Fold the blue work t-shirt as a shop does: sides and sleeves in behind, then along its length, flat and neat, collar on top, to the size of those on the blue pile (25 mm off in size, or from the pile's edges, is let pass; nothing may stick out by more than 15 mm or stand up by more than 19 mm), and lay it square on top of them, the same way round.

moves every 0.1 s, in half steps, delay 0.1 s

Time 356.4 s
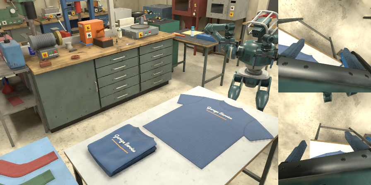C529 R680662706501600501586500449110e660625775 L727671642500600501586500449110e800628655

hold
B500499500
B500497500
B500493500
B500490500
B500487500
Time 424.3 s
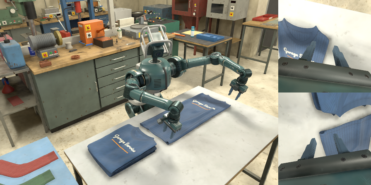C529 R531713501484596522442473577050e480657534 L664713603483596522558527423050e644657660

R501474524495500495506 L484472500495500495506
R501460534491500493500 L476460501491500493500
R502454538491500493504 L472454502489500494504
R502450542491500491500 L470450502489500492500e495470533
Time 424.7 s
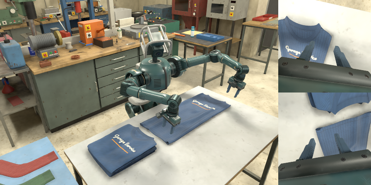C529 R532706507488598516440480578060e473652536 L660706603487598516559520422060e644652666

R503446546489500492504 L468446501489500492504e493470533
R501444548489500492500 L468444503489500492500e492472531
R503446548489500492504 L470446502489500492504
R502450544491500491500 L470450502489500492500
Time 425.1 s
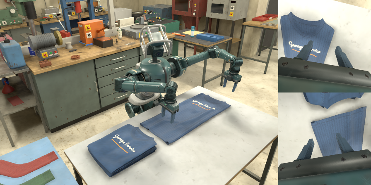C529 R532694518494600507439491579068e466647539 L653694603494600507560509421068e643646673

R502452540491500491500 L470452502491500491500
R503458536491500493500 L474458502493500493500
R502468528493500495500 L480468501493500495500
R500482516 L490482499
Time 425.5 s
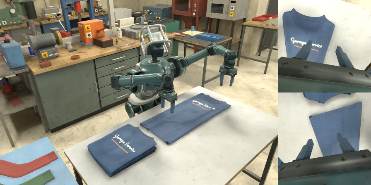C529 R533685525500600500439500579068e462643542 L647685604500600501561501420068e641643677

R499494506500500500503 L498494498498500500503
L500500500
hold
hold
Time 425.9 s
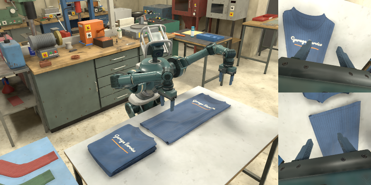C529 R533684526500600500439500579071e461643542 L647684604500600500561500420071e641643678

hold
R511506504500492500500 L486506498500508500500
R522512509500484500500 L469512498500516500500
R528516514500480500500 L460516500500520500500
R531516516500478500500 L457516498500522500500
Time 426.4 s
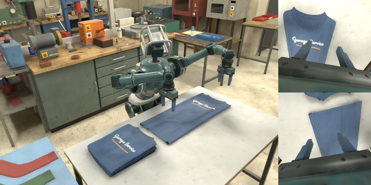C529 R536686527500600500433500575071e464643541 L643686604500600500554500416071e641643678

R535518517500474500500 L451518497500526500500
R537520517500472500500 L447520498500528500500
R539522519500470500500e532496497 L443522498500528500500
R543522518500470500497 L439524499500530500497
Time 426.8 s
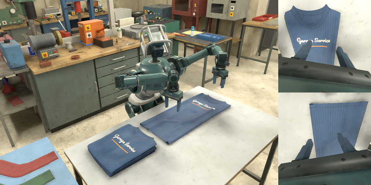C529 R544690531500600500420500560071e471643540 L632690603500600500537500407071e642644678

R543524520500468500500 L435524499500532500500
R546526522500466498500 L435526497500534502500e498494484
R546526524500466498500 L433526498500534502500
R548526523500466500500 L429526498500536500500
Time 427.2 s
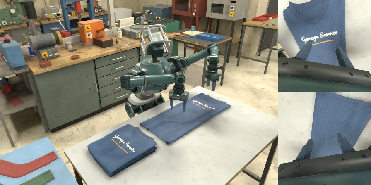C529 R553695535500600500408500538068e480644539 L618695603500600500513500401068e641643674

R550526523500464500500 L429526498500536500500
R550526523500464500500 L429528498500536500500
R548528523500464500500 L429526498500536500500
R550528525500464498500 L429526498500536502500
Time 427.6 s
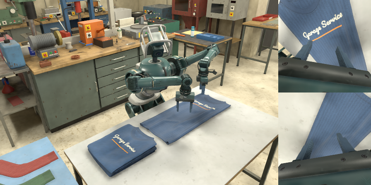C529 R564701540499600500401499512068e491646538 L602701603500600500485500401068e640642667

R550526525500464498500 L429526496500536502500
R548526523500464500500 L431526498500536500500
R548526521500464500500 L431528498500536500500
R546526522500466500500 L433526498500534500500e478494449
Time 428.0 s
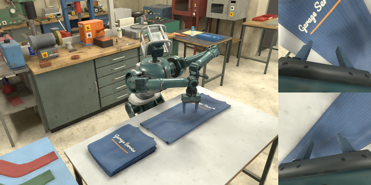C529 R575707546500600500401500484068e502650540 L586707603500600500459500409068e637642656

R544524522500468500500 L437524497500532500500e474494449
R541522520500470498500 L439522499500530500500e474498449
R539522519500472498500 L441522498500528502500e477502451
R539522519500472500500 L445520498500528502500
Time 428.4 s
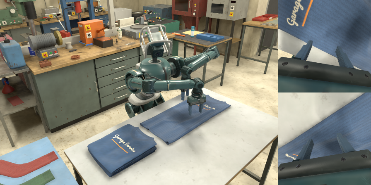C529 R585713550500600500409500459068e511653542 L571713603500600500436500423068e631641644

R537520517500474500500 L449520497500526500500
R533516515500476500500 L455518498500524500497
R526516512500480498500 L459514498500522500497
R522512511500484498500 L465512499500516502500
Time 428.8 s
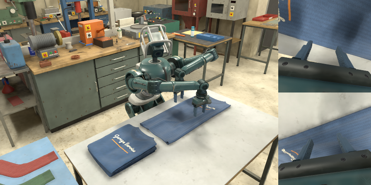C529 R592716553500600500417500444068e519657544 L562716602500600500424500435065e625642635

R513508508500490500500 L478508499500510502500
hold
R502500500
hold
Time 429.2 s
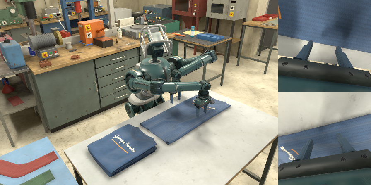C529 R594718555500600500421500439068e521657545 L558718602500600500420500440065e624643633

hold
hold
R500512500 L500512502
R500526498 L500526502
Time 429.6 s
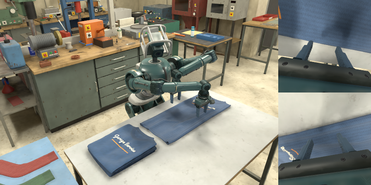C529 R595719555500600500421500439068e521658545 L558719602500600500420500439065e624643633

R500532498 L500532500
R500532498 L500530500
R500532500 L500530500
R502532500 L498530500
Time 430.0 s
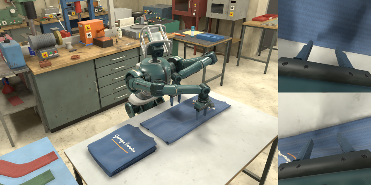C529 R594726554500600500421500439068e521661545 L558725602500600500420500439065e624646630

R502530500 L498530502
R502528498 L498528502
R500520498 L500520500
R500512500500500500497 L500512500
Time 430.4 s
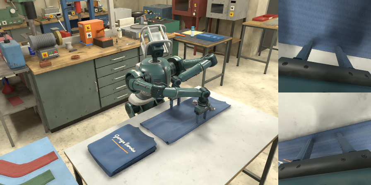C529 R595732554500600500421500439068e522664544 L558731603500600500420500439065e623649628

R500508500 L500508500
R500508500 L500508500
R500508500 L500506500
R500508500 L500506500
